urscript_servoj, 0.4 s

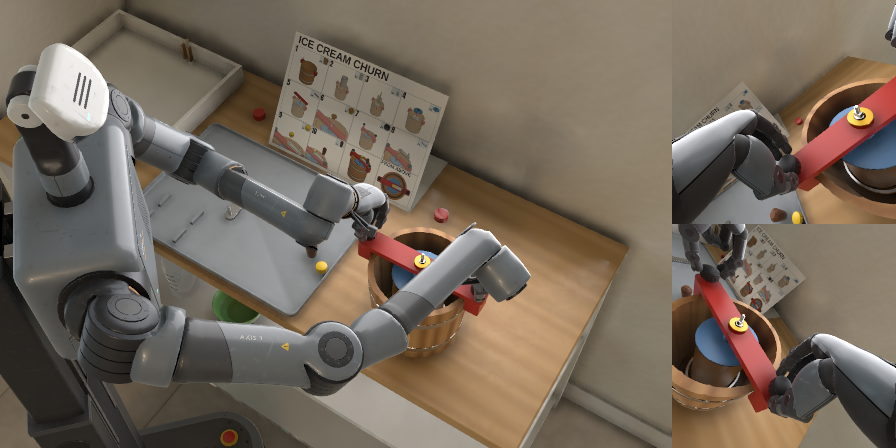R joints 66 26 -59 51 95 -55 -46, 702 -47 236, 0 0 -100, 34 94 0, 27, tips 18 24 124, 25 68 125, 6 67 125, -13 40 67. L joints 22 25 -45 108 -4 -104 88, 533 134 243, 1 0 -100, -75 -66 -1, 27, tips 16 -24 124, 25 -66 125, 6 -67 124, -13 -40 67. Torso joints 845. Base. Camera 260 -834 1572, 12 59 -79, 97 -23 -2
servoj([1.1439, 0.4508, -1.0347, 0.8838, 1.6522, -0.9629, -0.7963]) # right
rq_move(183) # right
set_thumb([0.018, 0.024, 0.124]) # right
set_index([0.025, 0.068, 0.125]) # right
set_middle([0.006, 0.067, 0.125]) # right
set_ring([-0.013, 0.040, 0.067]) # right
servoj([0.3856, 0.4379, -0.7883, 1.8879, -0.0748, -1.8211, 1.5390]) # left
rq_move(184) # left
set_thumb([0.016, -0.024, 0.124]) # left
set_index([0.025, -0.066, 0.125]) # left
set_middle([0.006, -0.067, 0.124]) # left
set_ring([-0.013, -0.040, 0.067]) # left
set_torso([0.845])
set_base([0.000, 0.000, 0.0000])

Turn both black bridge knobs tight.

servoj([1.1839, 0.3704, -0.9864, 0.7147, 1.7188, -1.0607, -1.0131]) # right
rq_move(229) # right
set_thumb([0.018, 0.035, 0.121]) # right
set_index([0.025, 0.064, 0.123]) # right
set_middle([0.006, 0.064, 0.123]) # right
set_ring([-0.013, 0.040, 0.064]) # right
servoj([0.4031, 0.3859, -0.7786, 1.8376, -0.0999, -1.8954, 1.6054]) # left
rq_move(230) # left
set_thumb([0.017, -0.034, 0.122]) # left
set_index([0.025, -0.062, 0.124]) # left
set_middle([0.006, -0.064, 0.123]) # left
set_ring([-0.013, -0.040, 0.064]) # left
